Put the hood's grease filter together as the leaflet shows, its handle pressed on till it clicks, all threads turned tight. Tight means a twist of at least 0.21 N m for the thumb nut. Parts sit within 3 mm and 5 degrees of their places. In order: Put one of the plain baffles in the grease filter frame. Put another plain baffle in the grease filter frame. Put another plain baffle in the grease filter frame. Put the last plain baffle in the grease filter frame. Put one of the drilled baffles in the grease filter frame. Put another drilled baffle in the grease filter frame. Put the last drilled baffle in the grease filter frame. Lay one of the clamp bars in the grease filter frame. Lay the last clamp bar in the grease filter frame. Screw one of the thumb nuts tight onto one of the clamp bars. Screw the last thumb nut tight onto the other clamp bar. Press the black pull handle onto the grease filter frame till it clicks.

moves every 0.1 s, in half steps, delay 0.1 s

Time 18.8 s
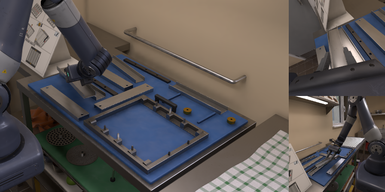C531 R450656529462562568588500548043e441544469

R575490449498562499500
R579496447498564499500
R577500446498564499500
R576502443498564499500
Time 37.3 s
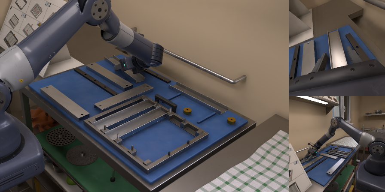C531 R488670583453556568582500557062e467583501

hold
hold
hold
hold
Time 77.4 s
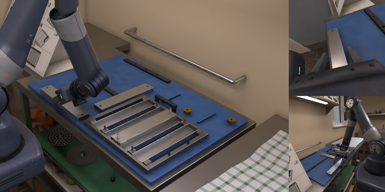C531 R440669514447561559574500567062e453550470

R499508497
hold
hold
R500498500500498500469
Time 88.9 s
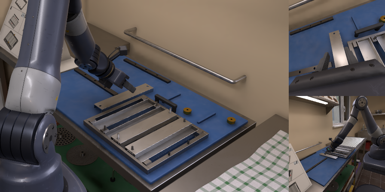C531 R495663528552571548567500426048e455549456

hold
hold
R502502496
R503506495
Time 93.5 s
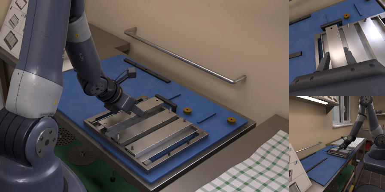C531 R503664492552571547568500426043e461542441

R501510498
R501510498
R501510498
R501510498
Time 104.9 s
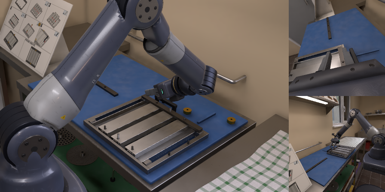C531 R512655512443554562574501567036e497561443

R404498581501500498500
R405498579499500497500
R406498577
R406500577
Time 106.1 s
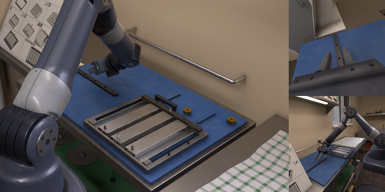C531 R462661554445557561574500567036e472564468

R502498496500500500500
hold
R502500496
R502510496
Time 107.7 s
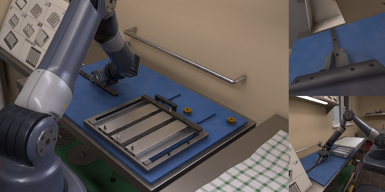C531 R462670554445557561574500568018e474569472

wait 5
R502498496
hold
hold
hold
R502474496
R503448490
R508434469500500500500
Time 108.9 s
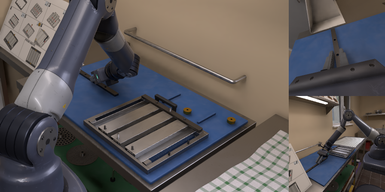C531 R463669554445557560574500567018e474568471

R517436442
R526450413
R528468394
R532482382
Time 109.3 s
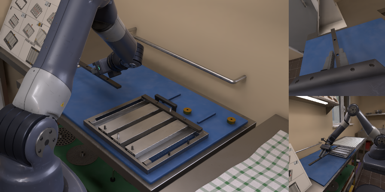C531 R466656543445558561574500567018e473557460

R533492380
R532498382
R534498379
R534498381
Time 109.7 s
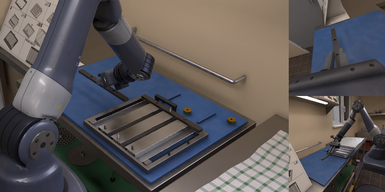C531 R473654518445557561574500567018e476550446

R534500381
R533500380497500501500
R533500380
R530502386
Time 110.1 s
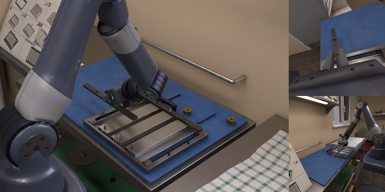C531 R480654492445558561574500567018e480546433

R528504396
R525506410
R521508424
R514514442
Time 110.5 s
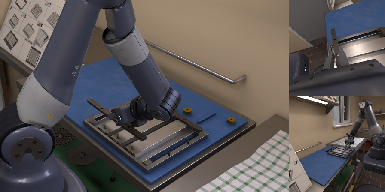C531 R487655468445558560574501567018e485545420

R510518460
R506512478
hold
hold
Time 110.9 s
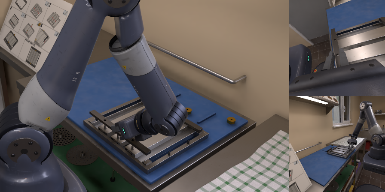C531 R489658461445558560574501567018e489547418

hold
hold
R500500500
hold
R500500500
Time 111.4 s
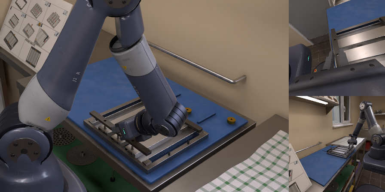C531 R489658461445558560574501567018e489547418

hold
R500498500
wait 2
R499500497502500501500
R497504496504500502500
R497508496
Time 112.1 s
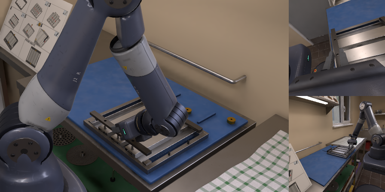C531 R489658461445557560574501567018e489547418

R498508499
R500508500
R500510500
R501510498
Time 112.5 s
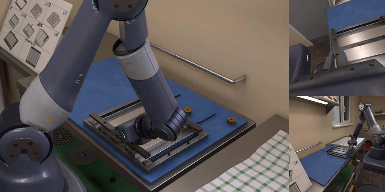C531 R489661461444556561574500567018e492549418

R499508497
R498508499
R498508499
hold
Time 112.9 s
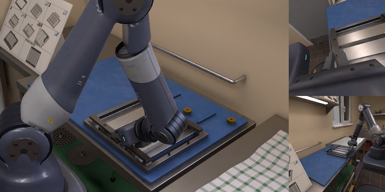C531 R489663461444557561574500567018e494550419

R500502500501500498510
R500502500501500498508
hold
hold
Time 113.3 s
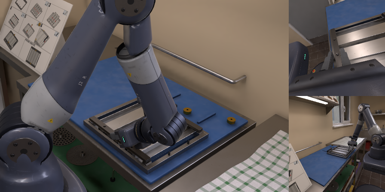C531 R489664461445557561574500567026e495551419

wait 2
R498476499498498504500
R500458500499496502500
R508460506506486487500
R518474513511472472520
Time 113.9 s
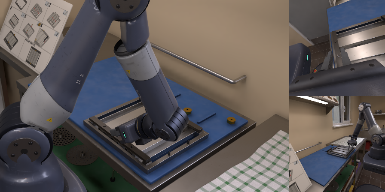C531 R489658461443557560572500569026e489547418

R525486521514460462500
R528492525517454459500
R533494524518448458500
R534496525518446458500
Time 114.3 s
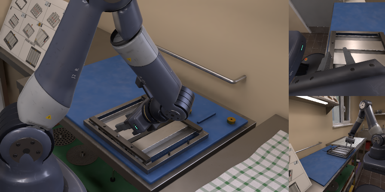C531 R494656465444565551549477584043e485545421

R535500528519448460500
R537500529518446462500
R539500530518444462500
R542500533519438460500
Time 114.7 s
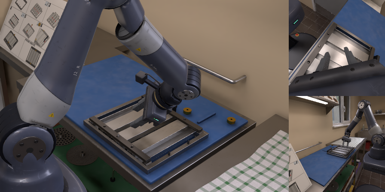C531 R502655471447576538503457590046e484546426

R547502536520432458500
R554504541521426457500
R555504542518422458500
R556502545518420458500
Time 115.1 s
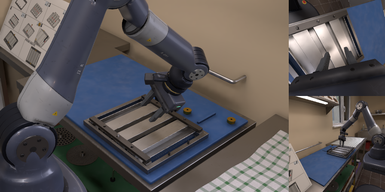C531 R514656481457587523439453564046e486549434

R558500545514420460500
R560502546514418462500
R560504546511418463500
R560504546508418464500
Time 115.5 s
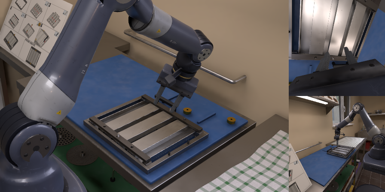C531 R525657490471595513406469517046e487552440

R560506546505418467500
R557508543500424471500
R549512537498436477500
R543516531498446481500
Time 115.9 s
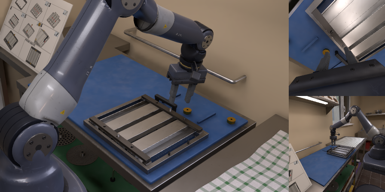C531 R538658500489599504409492459046e490558448

R531522524498458486500
R520524514498472490500
R510516507499486493500
hold
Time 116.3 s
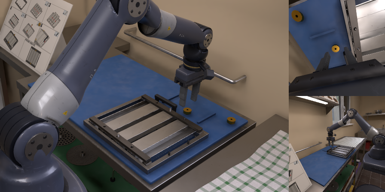C531 R545663505499600500427499432046e492564454

hold
hold
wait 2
R497498496
hold
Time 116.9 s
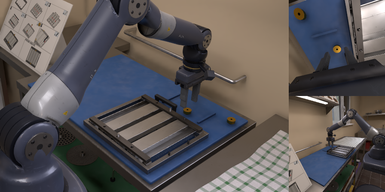C531 R546664506501600500428501431046e492564454

hold
R499498497
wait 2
R500510500
R501522503
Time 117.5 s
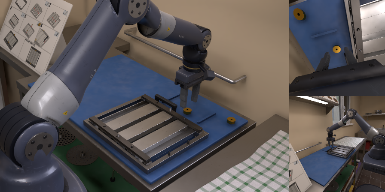C531 R546664506501600500428501431046e492564454

R501530503
R500528500
R499522497
R499514497
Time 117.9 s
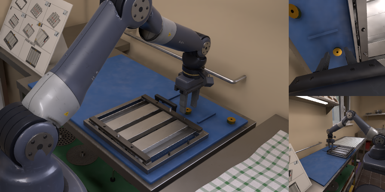C531 R546670506501600500428501431046e494567456

R499506497
hold
R499498497500500500470
hold
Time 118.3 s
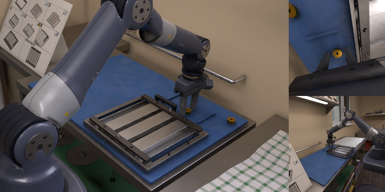C531 R546672506501600500428501431046e494568456

hold
hold
hold
hold
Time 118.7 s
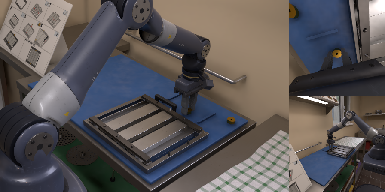C531 R546672506501600500428500431027e494568456

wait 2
R497474496
R495448496502494501500
R486432491502472501500
R476434484500446500500
R466450479498422499500
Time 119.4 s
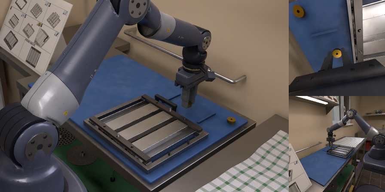C531 R545663505500600501434501425027e492563453

R461470475498406499500
R461490475500404500500
R463498476500410500500
R466502477500422500500
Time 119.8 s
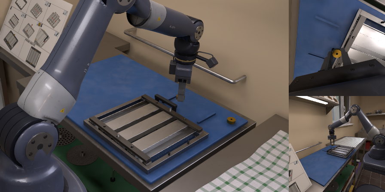C531 R537656501500600500493500400027e485555448

R472506480499434502500
R478512485499448502500
R484518488500462500500
R492512494500480500500
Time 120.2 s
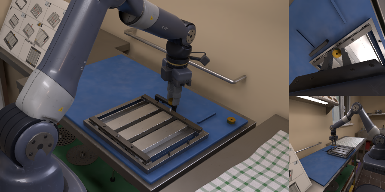C531 R531658497499600500542500409027e482553446

hold
hold
hold
hold
R499500497501502498500
